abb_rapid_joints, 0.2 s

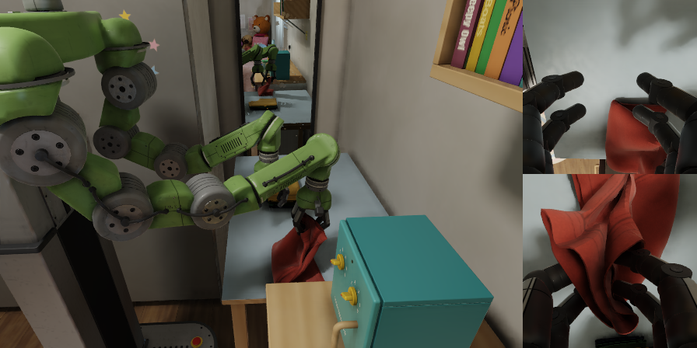R joints -26 28 35 43 126 144 -30, 551 41 873, -11 0 -99, -99 1 11, 1, tips 18 -10 143, 18 7 143, -18 8 143, -18 -8 143. L joints -2 -26 75 67 111 158 -67, 450 183 888, 0 0 -100, 100 0 0, 50, tips 19 33 146, 18 -33 146, -18 -33 147, -18 33 146. Torso joints 683. Base. Camera 407 -654 1444, 2 88 -48, 100 -4 -2
T_ROB_R: MoveAbsJ [-25.6,27.9,35.3,42.6,125.8,144.3,-30.2], vmax, fine, tool0;
T_ROB_R: g_MoveTo 0.8;
T_ROB_R: Set_thumb [18.4,-9.7,143.5];
T_ROB_R: Set_index [18.4,7.2,142.9];
T_ROB_R: Set_middle [-18.4,8.3,142.9];
T_ROB_R: Set_ring [-18.4,-7.9,143.0];
T_ROB_L: MoveAbsJ [-2.4,-25.6,75.3,66.9,110.7,158.5,-67.0], vmax, fine, tool0;
T_ROB_L: g_MoveTo 49.7;
T_ROB_L: Set_thumb [18.8,32.7,146.3];
T_ROB_L: Set_index [18.4,-32.9,146.5];
T_ROB_L: Set_middle [-18.4,-32.8,146.6];
T_ROB_L: Set_ring [-18.4,32.8,146.5];
Set_torso [682.8];
Set_base [0.0,0.0,0.0];

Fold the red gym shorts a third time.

T_ROB_R: MoveAbsJ [-25.0,32.3,29.5,41.6,129.3,139.4,-27.4], vmax, fine, tool0;
T_ROB_R: g_MoveTo 0.0;
T_ROB_R: Set_thumb [18.4,17.3,126.5];
T_ROB_R: Set_index [18.4,-29.9,115.9];
T_ROB_R: Set_middle [-18.4,-28.7,116.6];
T_ROB_R: Set_ring [-18.4,30.1,115.9];
T_ROB_L: MoveAbsJ [-2.3,-25.6,75.3,66.9,110.7,158.5,-67.1], vmax, fine, tool0;
T_ROB_L: g_MoveTo 49.9;
T_ROB_L: Set_thumb [18.8,32.5,146.3];
T_ROB_L: Set_index [18.4,-32.6,146.4];
T_ROB_L: Set_middle [-18.4,-32.3,146.5];
T_ROB_L: Set_ring [-18.4,32.3,146.4];
